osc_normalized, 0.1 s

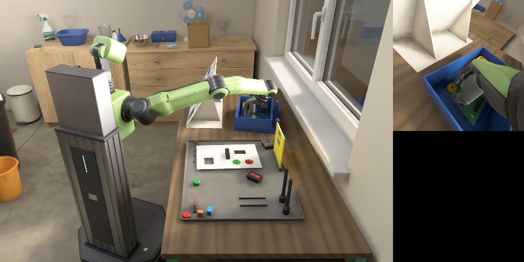R 467 -545 51, -21 13 -97, 78 62 -9, 24, tips 15 28 124, 24 67 125, 7 67 125, -10 40 65. Base. Camera -1002 -914 825, 79 36 -49, 40 -92 -2

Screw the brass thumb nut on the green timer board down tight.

[-0.049, 0.059, 0.001, 0.063, 0.022, 0.055, 0.68, 0.001, 0.009, 0.000, 0.000, 0.000, 0.000, 0.000, -0.006, 0.000, 0.000, -0.002, -0.007, 0.000, 0.000, -0.001]
